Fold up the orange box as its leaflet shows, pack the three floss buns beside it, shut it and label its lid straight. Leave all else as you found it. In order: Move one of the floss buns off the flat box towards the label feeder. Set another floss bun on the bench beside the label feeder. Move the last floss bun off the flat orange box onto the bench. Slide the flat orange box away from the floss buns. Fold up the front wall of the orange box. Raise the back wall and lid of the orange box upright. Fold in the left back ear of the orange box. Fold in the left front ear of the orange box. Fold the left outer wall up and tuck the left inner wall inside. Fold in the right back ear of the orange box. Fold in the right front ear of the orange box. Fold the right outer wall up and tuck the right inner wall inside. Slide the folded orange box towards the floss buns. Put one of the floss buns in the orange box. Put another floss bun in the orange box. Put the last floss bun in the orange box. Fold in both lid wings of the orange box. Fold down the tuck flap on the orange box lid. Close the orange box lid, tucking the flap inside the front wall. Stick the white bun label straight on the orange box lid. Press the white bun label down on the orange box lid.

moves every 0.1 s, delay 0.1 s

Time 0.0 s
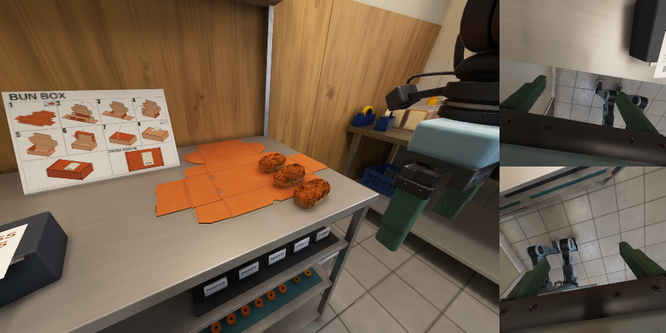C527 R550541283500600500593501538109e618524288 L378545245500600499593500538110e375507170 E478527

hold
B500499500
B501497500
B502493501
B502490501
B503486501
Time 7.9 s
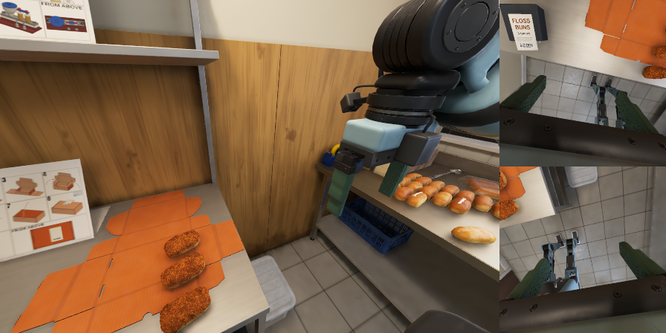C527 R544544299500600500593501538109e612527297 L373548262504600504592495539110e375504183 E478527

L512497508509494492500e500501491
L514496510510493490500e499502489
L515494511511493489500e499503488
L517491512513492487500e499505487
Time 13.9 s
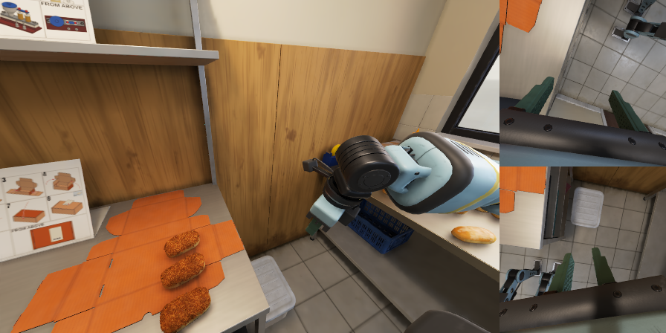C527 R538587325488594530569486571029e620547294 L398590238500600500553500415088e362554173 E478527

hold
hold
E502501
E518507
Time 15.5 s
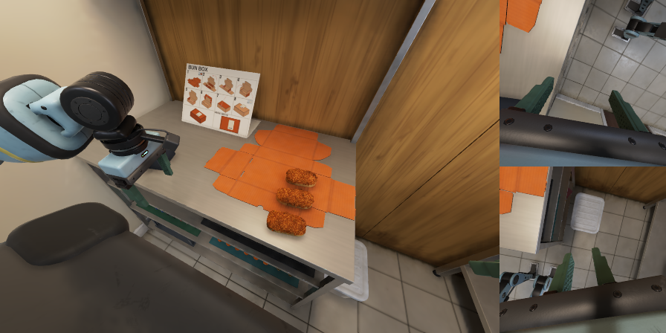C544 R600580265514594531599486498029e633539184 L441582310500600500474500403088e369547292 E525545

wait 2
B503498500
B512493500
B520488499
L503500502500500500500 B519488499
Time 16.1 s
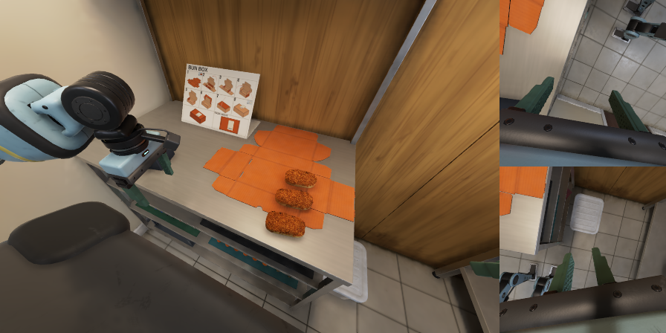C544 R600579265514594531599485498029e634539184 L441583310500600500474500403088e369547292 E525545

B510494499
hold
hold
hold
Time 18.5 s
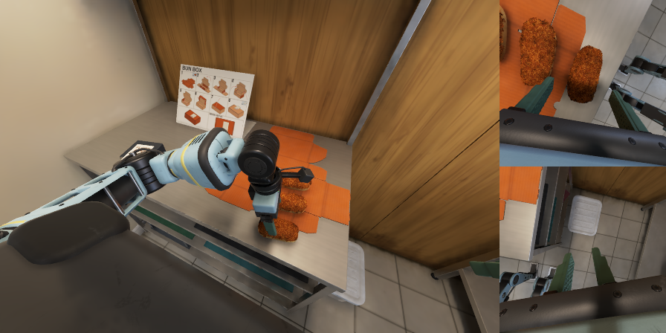C544 R600580265514594531599486498029e632539184 L518605301524597494475500403088e433577318 E525545

L500500501500500499500
hold
L499501500
L501510499
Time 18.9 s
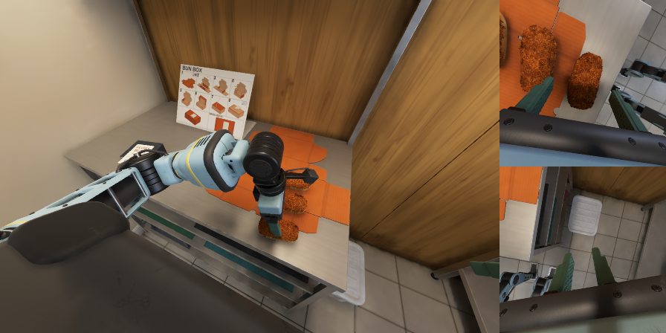C544 R600580265514594531599486498029e633539184 L518605301525597494475500403088e433578318 E525545

L503519497
L504524496
L503524497500501500490
L502525498
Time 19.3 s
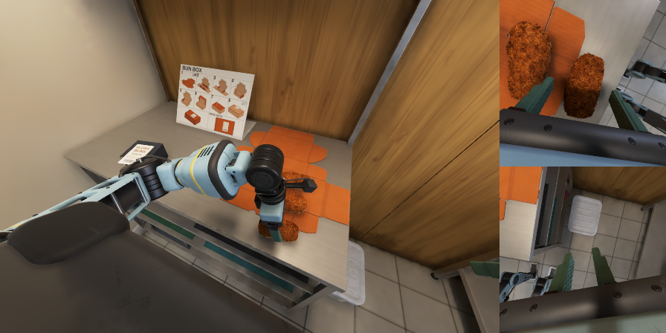C544 R600580265514594531599486498029e633539184 L520614300525597493475500403080e433582316 E525545

L500523499500500500468
L499515500
L500506500
L500502500
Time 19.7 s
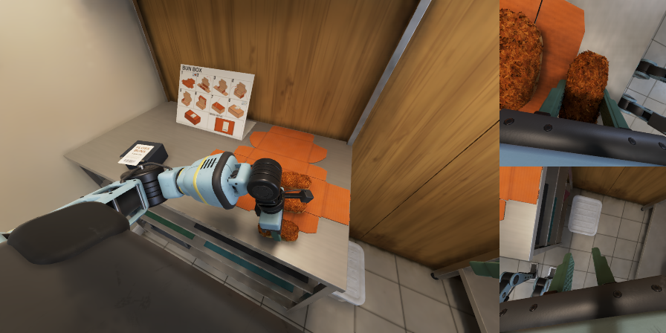C544 R600580265514594531599486498029e633539184 L520621300525597493475500403048e432585314 E525545

L500502500500500500497
hold
L500502500
L500503500
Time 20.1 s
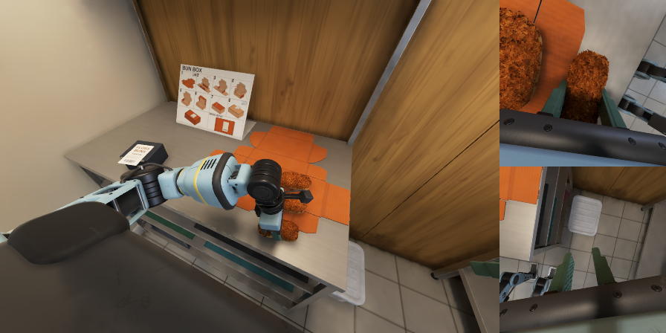C544 R600580265514594531599486498029e633539184 L520621300525597493475500403046e432585314 E525545

L500500500
L497484501
L495470502
L496476501
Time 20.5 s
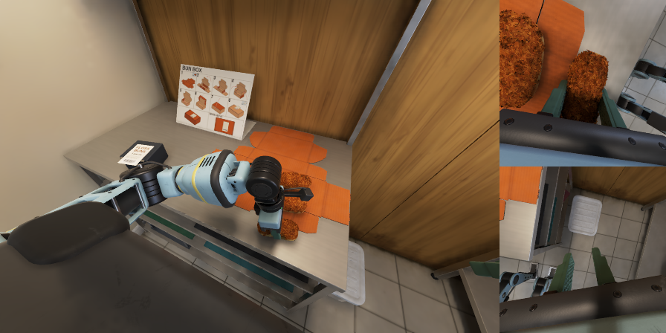C544 R600580265514594531599486498029e633539184 L519615300525597493475500403046e432583315 E525545

L499491500
hold
hold
L486493519500486500500
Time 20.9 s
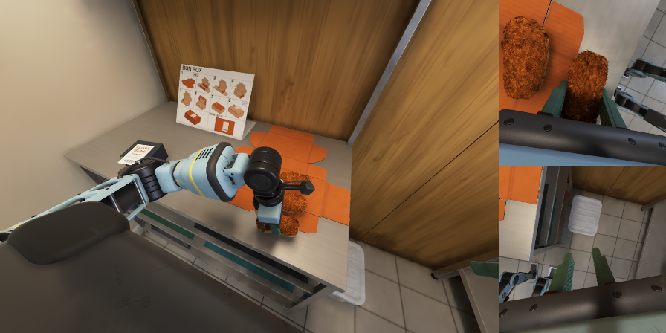C544 R600580265514594531599486498029e633539184 L518613301525597493477499403046e432582316 E525545

L471486539500473500500e467488502
L464483547500468500500e462485501
L464484547500468500500e465487499
L463488547500470500500e467489497
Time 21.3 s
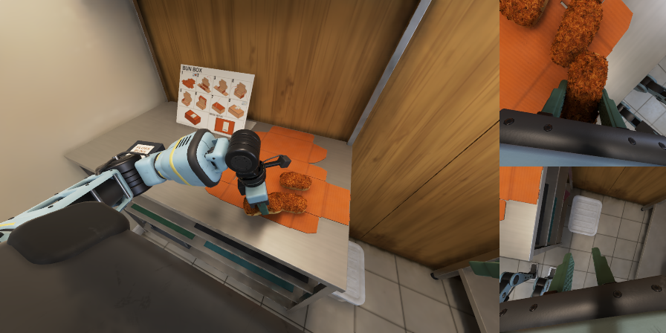C544 R600580265514594531599486498029e633539184 L505607318526597504518499402046e418577316 E525545

L462493548500474500500e468489495
L461499549501479500500
L459503551501483500500
L458506551500485501500
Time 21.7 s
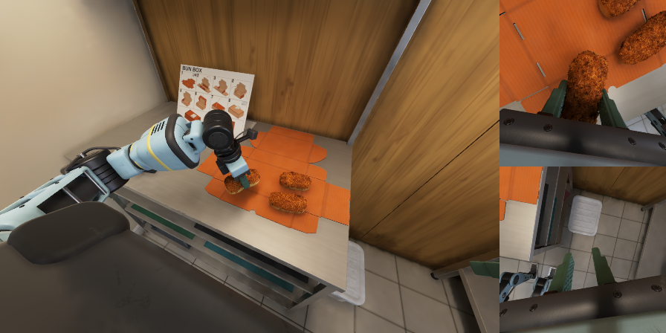C544 R600580265514594531599486498029e633539184 L489606340523597513549500413046e404573313 E525545

L459506551500485501500
L459506551500484500500
L458506551501485500500
L458506551501485500500
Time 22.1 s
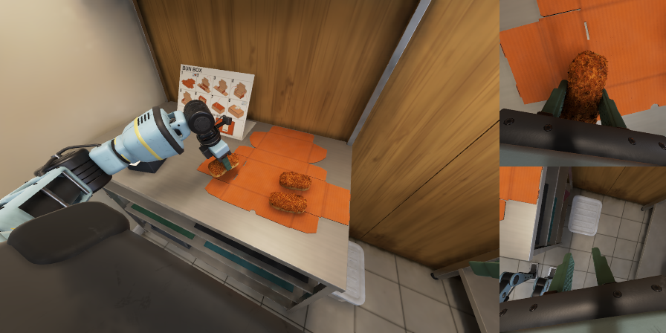C544 R600580265514594531599486498029e633539184 L471608362519597517568500426046e397570311 E525545

L459506550500485500500
L459505551500484500500e502493504
L459506551501484501500
L460506550501485501500
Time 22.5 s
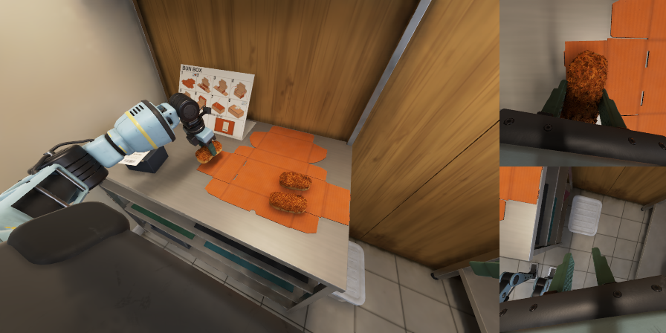C544 R600580265514594531599486498029e633539184 L451611387514597521584500446046e398568312 E525545

L464507546501486500500
L473512533501490500500
L485518518501495501500
L495522508
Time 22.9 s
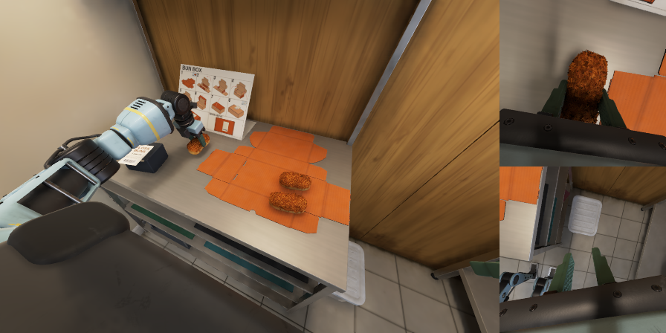C544 R600580265514594531599486498029e633539184 L441617399511597523590500457046e405568315 E525545

L499523503500499501532
L501515500
hold
hold
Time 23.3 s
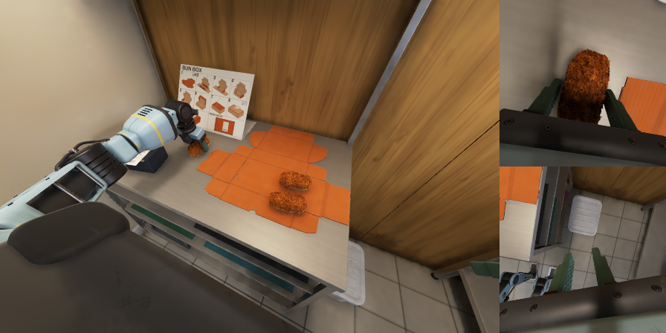C544 R600580265514594531599486498029e633539184 L442623399510597523591500458078e407570315 E525545

L500500500
hold
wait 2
L501474500
L503450498500501499500
